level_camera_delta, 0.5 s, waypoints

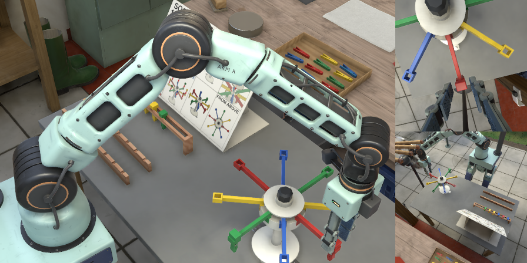R 289 943 633, -1 100 0, 77 1 64, 36. Base. Camera 1152, 0 71 70, 100 0 0

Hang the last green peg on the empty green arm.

R459451556 B500500500
